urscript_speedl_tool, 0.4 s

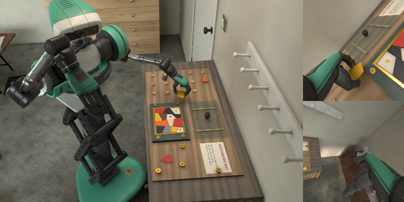R -220 680 764, 0 100 0, 74 0 -67, 96, tips 15 -12 123, 21 106 124, 4 106 125, -13 107 122, -28 104 102. L 141 1237 1472, 0 100 1, -97 -1 24, 45, tips 15 -15 124, 23 -75 126, 7 -76 125, -9 -40 64, -21 -40 57. Base. Camera 1319, -2 66 75, 100 4 0

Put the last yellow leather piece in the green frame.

speedl(in_tool([0.000, 0.000, 0.000, 0.00, 0.00, 0.00]), a=5) # right
rq_move(0) # right
set_thumb([0.000, 0.000, 0.000]) # right
set_index([0.000, 0.000, 0.000]) # right
set_middle([0.000, 0.000, 0.000]) # right
set_ring([0.000, 0.000, 0.000]) # right
set_little([0.000, 0.000, 0.000]) # right
speedl(in_tool([0.228, 0.028, 0.016, -0.01, 0.00, -0.62]), a=5) # left
rq_move(173) # left
set_thumb([0.000, 0.000, 0.000]) # left
set_index([0.000, 0.000, 0.000]) # left
set_middle([0.000, 0.000, 0.000]) # left
set_ring([0.000, 0.000, 0.000]) # left
set_little([0.000, 0.000, 0.000]) # left
set_base([0.000, 0.000, 0.000])
